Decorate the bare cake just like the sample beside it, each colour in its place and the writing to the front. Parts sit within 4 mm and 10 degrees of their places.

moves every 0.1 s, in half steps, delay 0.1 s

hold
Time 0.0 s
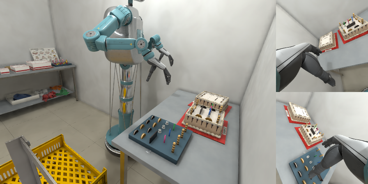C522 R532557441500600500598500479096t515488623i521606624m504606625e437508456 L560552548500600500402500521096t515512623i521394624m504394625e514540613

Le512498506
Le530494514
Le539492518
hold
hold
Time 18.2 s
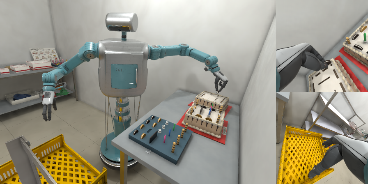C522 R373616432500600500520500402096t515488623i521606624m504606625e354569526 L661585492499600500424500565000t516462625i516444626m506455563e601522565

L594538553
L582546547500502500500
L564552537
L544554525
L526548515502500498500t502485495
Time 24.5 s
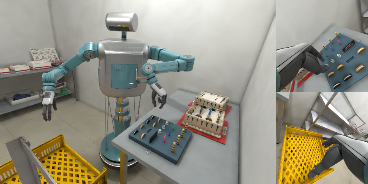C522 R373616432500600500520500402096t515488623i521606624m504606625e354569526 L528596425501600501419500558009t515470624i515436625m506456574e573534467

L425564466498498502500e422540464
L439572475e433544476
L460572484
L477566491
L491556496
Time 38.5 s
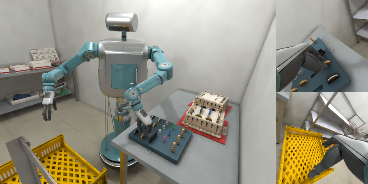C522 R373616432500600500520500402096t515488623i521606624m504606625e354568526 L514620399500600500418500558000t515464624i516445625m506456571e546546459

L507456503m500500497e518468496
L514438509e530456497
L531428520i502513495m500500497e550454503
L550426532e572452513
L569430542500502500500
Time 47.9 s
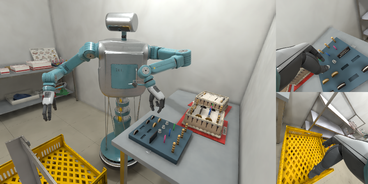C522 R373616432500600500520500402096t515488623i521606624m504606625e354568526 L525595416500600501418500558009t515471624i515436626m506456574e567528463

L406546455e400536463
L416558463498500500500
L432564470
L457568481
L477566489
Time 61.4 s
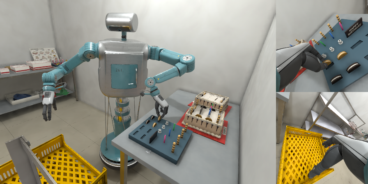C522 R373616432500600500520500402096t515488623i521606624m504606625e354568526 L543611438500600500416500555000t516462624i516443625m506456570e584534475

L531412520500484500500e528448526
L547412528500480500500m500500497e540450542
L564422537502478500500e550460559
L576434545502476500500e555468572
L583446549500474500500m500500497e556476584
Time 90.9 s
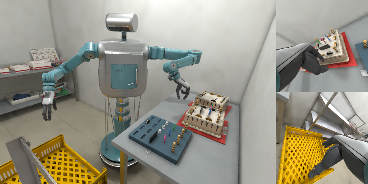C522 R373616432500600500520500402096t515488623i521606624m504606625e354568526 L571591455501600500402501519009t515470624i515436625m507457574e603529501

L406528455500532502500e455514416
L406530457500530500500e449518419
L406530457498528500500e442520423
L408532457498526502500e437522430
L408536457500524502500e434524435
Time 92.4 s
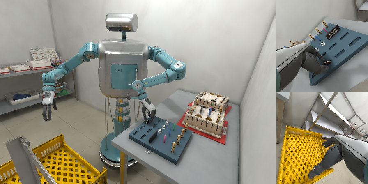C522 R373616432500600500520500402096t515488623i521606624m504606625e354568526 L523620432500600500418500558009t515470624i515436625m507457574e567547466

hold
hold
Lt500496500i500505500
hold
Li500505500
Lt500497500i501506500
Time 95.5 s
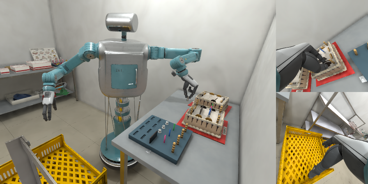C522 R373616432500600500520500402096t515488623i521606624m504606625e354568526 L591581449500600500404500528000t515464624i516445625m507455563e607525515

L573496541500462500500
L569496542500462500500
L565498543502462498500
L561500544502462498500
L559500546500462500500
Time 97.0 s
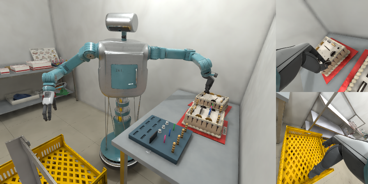C522 R373616432500600500520500402096t515488623i521606624m504606625e354568526 L638587492500600500426500433000t515464624i516445625m507455563e607529547

L541550565500478500500
L529554547500488498500
L519554529502494498500
L509546512
L503532505
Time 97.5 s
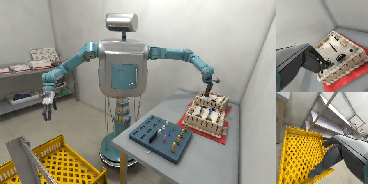C522 R373616432500600500520500402096t515488623i521606624m504606625e354568526 L645600504500600500434500425000t515464624i516445625m507455563e606531550

L500516502
L500506500
hold
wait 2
L500502500
L500506502t502489496
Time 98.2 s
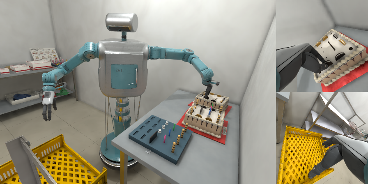C522 R373616432500600500520500402096t515488623i521606624m504606625e354568526 L645603504500600500434500425000t515464624i516445625m507455563e606531550

L500510502
L500512502
L500512502
L500512500
L498510498
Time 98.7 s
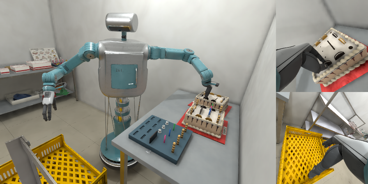C522 R373616432500600500520500402096t515488623i521606624m504606625e354568526 L645606504500600500434500425000t515464624i516445625m507455563e607531549

L498506500
L500502500
hold
hold
Lt501491497i501509497
Lt501497499i501503499
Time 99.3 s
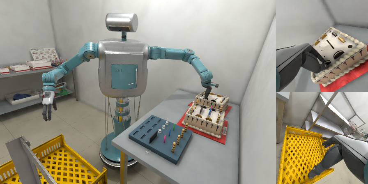C522 R373616432500600500520500402096t515488623i521606624m504606625e354568526 L645607504500600500434500425000t516464624i516445625m507455563e607531549

Lt500501500i500499500
L502498502t500501500i500499500
L502494502t500502500i500498500
L500490502t500502500i499498500
L498476500t500505500i499494499m500500501
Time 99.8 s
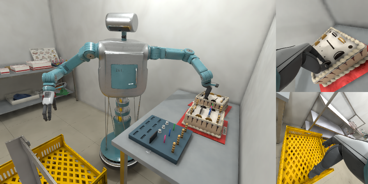C522 R373616432500600500520500402096t515488623i521606624m504606625e354568526 L646606504500600500434500425002t515466624i516443626m507455563e607531549

L495458497500504500500t500507500i499491499m500501505
L485442489500510500500t500505501i499492500m500501504
L470436476500516500500m499501507
L450440458500522500500
L432448445500526500500m500499504
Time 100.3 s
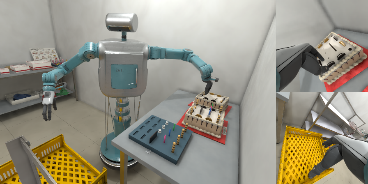C522 R373616432500600500520500402096t515488623i521606624m504606625e354568526 L641593501501600500428500431012t515473625i515434625m506457569e606530553

L421460438500530502500m500499503
L418472434500534502500m500500502
L415482433500536502500m500500502
L415490433500536500500m500500502
L420494434500538500500m500500502
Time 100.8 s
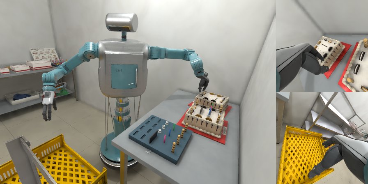C522 R373616432500600500520500402096t515488623i521606624m504606625e354568526 L617584482501600500409500458013t515473625i515433626m506456573e608529543

L422496435500538502500
L423498439500538502500
L423500439500538500500e501492432
L423504439500538500500e499486431
L425504439500538500500
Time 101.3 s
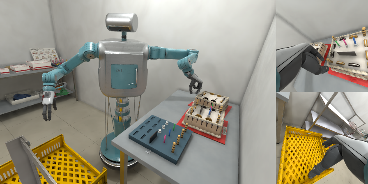C522 R373616432500600500520500402096t515488623i521606624m504606625e354568526 L597584465501600500400501493013t515473625i515434626m506456574e609527525

L423508439500538502500
L423512437500538502500
L420516436498538502500
L418520436498536500500
L418528436500536500500e465502416
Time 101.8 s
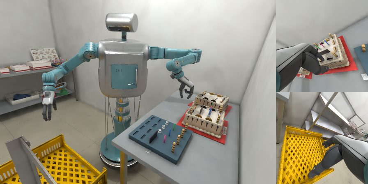C522 R373616432500600500520500402096t515488623i521606624m504606625e354568526 L578587450500600500403500524013t515473625i515433626m506456574e604527504

L420538436500536500500e462506420
L425550439498532502500e459514427
L431562446498528502500e459528435
L445572455500524500500e462536447
L458578466500520500500e467538460
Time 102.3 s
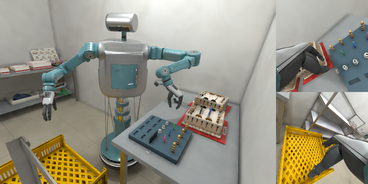C522 R373616432500600500520500402096t515488623i521606624m504606625e354568526 L558600434500600500414500551013t515473625i515433626m506456574e593532485

L475578481498512500500
L488570490
L497556497
L500542500
L500526502
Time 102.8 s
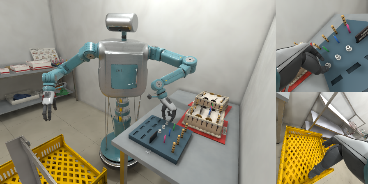C522 R373616432500600500520500402096t515488623i521606624m504606625e354568526 L553618431500600500418500557013t515473625i515433626m506456574e588541481

L502512500
hold
L500500500
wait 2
Lt500496500i500504500
Lt500494500i501506500
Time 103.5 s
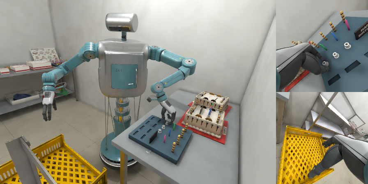C522 R373616432500600500520500402096t515488623i521606624m504606625e354568526 L553620431500600500418500557012t515473625i515434626m506456574e588542481

Lt500494500
Lt500494500i501506500
Lt500494500i501506500
Lt500496500i500504500
Lt500496498i500504498m500500499
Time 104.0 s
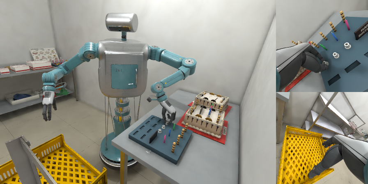C522 R373616432500600500520500402096t515488623i521606624m504606625e354568526 L553620431500600500418500557003t515466625i516440626m506456574e588542481

Lt501492497i501508497m500500497
L500498500t501489496i502511496
L500484500m500500497
L500468500t500492498i501508498m500500497
L502448502t500495499i500505499m500500497e512466506
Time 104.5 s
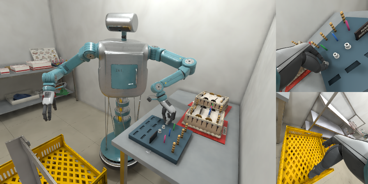C522 R373616432500600500520500402096t515488623i521606624m504606625e354568526 L553618430500600500418500557001t515465624i516441626m506456571e589540481

L507430505500502500500m500500497e517456511
L515414511i501505498m500500497e526450523
L527406521502502500500
L544408531t501493498i501506498
L559418542500502502500t501492498i501507498m500500498
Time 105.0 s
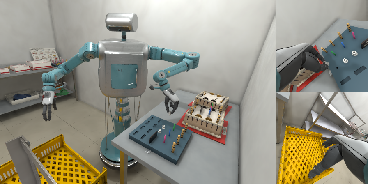C522 R373616432500600500520500402096t515488623i521606624m504606625e354568526 L559594435500600500419500559002t515466625i516441625m507456567e597528490

L571432550500504500500t501491497i501508497
L578446556t501490497i501510497m500500497
L583460561502502500500t501489497m500499498
L586470563502502500500i502511497m500499498
L586478565500504500500
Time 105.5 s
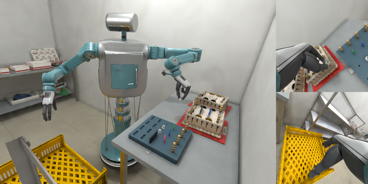C522 R373616432500600500520500402096t515488623i521606624m504606625e354568526 L577581448500600500420500561001t515465624i516441626m507455564e608525520

L589484566500504500500i502511496m500500499
L589492568
L589498570502502500500e477526626
L589500570500504500500e469530620
L587504569500504500500e462532607
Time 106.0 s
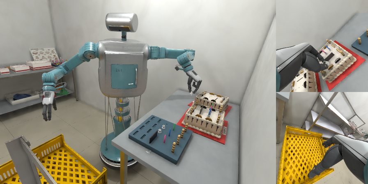C522 R373616432500600500520500402096t515488623i521606624m504606625e354568526 L603579468499600500423500563001t515465625i516442625m507455563e605532555

L587506571502504498500e459526593
L587508571e459518581
L586510571500504500500e458516569
L586512571e461514556
L586512571500502498500e465510547
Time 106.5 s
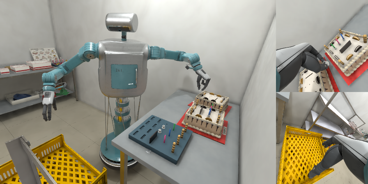C522 R373616432500600500520500402096t515488623i521606624m504606625e354568526 L624581485500600500425500566001t515465625i516442625m507455563e594537575

L586514573500504498500e471508535
L584516573e477504528
L584518572e484504520
L582522572502504500500e490504510
L580526572e497506503
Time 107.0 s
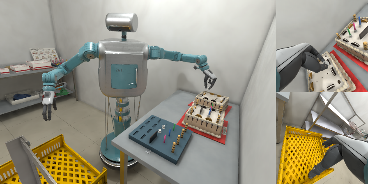C522 R373616432500600500520500402096t515488623i521606624m504606625e354568526 L646585504500600500426500567001t515465625i516442625m507455563e588539582

L577532569e500508498
L569536562e506512490
L556540551500502498500
L544542539
L526542525
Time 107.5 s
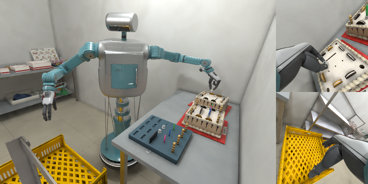C522 R373616432500600500520500402096t515488623i521606624m504606625e354568526 L664594521500600500428500569001t515465625i516442625m507455563e590542580

L513536511
L505524505t501490497i501508498
L502510502t501493498i500505499
Lt501495498i500504499m500500502
hold
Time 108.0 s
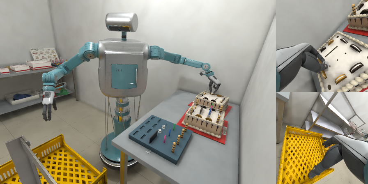C522 R373616432500600500520500402096t515488623i521606624m504606625e354568526 L667601523500600500428500569001t515465625i516441626m507455563e590543578

Lm500501503
hold
L500502500
L498504502
L499504504
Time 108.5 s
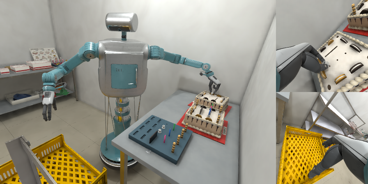C522 R373616432500600500520500402096t515488623i521606624m504606625e354568526 L667601524500600500428500569001t516465624i516441626m507456566e590543579

L499508504
L500510502
L500512500
L500512500
L500512500
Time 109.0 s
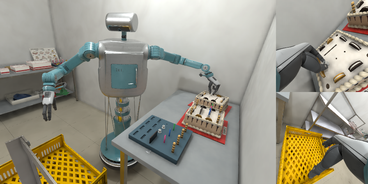C522 R373616432500600500520500402096t515488623i521606624m504606625e354568526 L667604524500600500428500569001t516465624i516441626m507456566e590544578

L500512500
L498512500
L498510500
L498508500
hold
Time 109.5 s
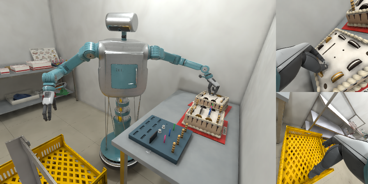C522 R373616432500600500520500402096t515488623i521606624m504606625e354568526 L667606524500600500428500569001t516465624i516441626m507456566e590545578

hold
Lt500496499m500500501
Lt500498499i501503499
Lt500501500i500499500m500500499
Lm500500499
L500500500t500501500i499498500
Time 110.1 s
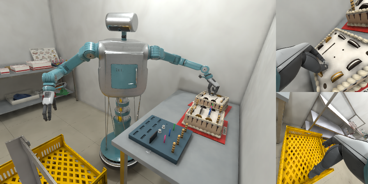C522 R373616432500600500520500402096t515488623i521606624m504606625e354568526 L666606524500600500428500569003t515466624i516439626m507456566e590545578

L500496500t500502500i499498500
L500488500t500504500i499497500
L500474498500498500500t500506500i500495500m500501503
L495460495t500504500m500502504
L480450482t500503500m500502504e494488512
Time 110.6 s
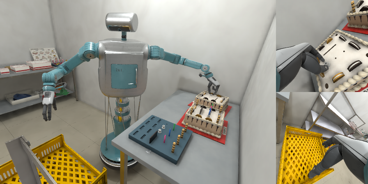C522 R373616432500600500520500402096t515488623i521606624m504606625e354568526 L666601524500600500427500568010t515471624i515435626m507457568e590543579

L462446467m500501503
L444450451500498500500
L430458442m500500502
L422466433500498502500e495490507
L421474432500498502500m499499502e502496500
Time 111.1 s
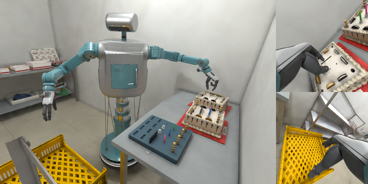C522 R373616432500600500520500402096t515488623i521606624m504606625e354568526 L651589511500600500426500568011t515472624i515433626m507458572e587539583

L421480430e507496494
L419484430500498500500e514496489
L416488428500496500500m500499501e522496479
L416490428498496502500m500499501e524498468
L418492428e532494460
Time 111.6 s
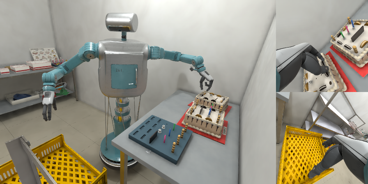C522 R373616432500600500520500402096t515488623i521606624m504606625e354568526 L629585492500600500424500566012t515472624i515433626m506457573e591538579

L419494430498498502500m500499501e536490451
L417496430500496500500e540490442
L416496428500496500500e545488424
L418496428500496500500e546482414
L418498428
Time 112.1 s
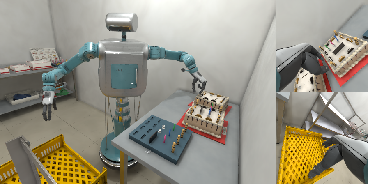C522 R373616432500600500520500402096t515488623i521606624m504606625e354568526 L605584471501600500422500563012t515472624i515433626m506456574e602534561

L416500428500496502500
L417502430
L417506430
L416506428500496500500
L416510428
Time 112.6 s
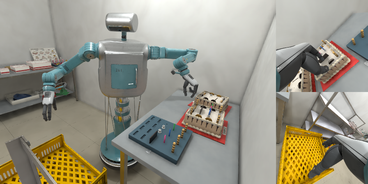C522 R373616432500600500520500402096t515488623i521606624m504606625e354568526 L585585454500600501421500561012t515472624i515433626m506456574e609526528

L418512428498498500500e476478366
L419518430498498500500e465480372
L419522432e454488377
L420530434500498502500
L422538433500498502500
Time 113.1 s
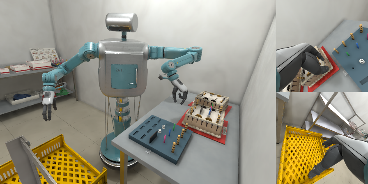C522 R373616432500600500520500402096t515488623i521606624m504606625e354569526 L563590436500600500419500559012t515472624i515433626m506456574e599523494

L426548437500498500500
L432558443
L444568453498498500500e443536439
L459576464e451540456
L475576479e465542473
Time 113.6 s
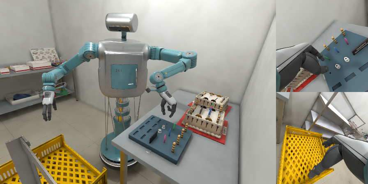C522 R373616432500600500520500402096t515488623i521606624m504606625e354568526 L547606422500600501418500557012t515472624i515433626m506456574e583532474

L488568490e476538485
L495554497
L500540498
L500524500
L500512502
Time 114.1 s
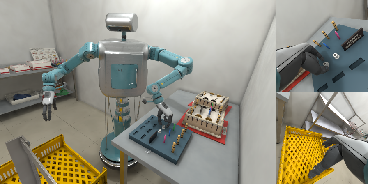C522 R373616432500600500520500402096t515488623i521606624m504606625e354568526 L545620420500600500418500558012t515472624i515433626m506456574e579540472

hold
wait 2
Lt500496500i500507499
L502500500
Lt500496500i500506500
Lt500496500i501504500
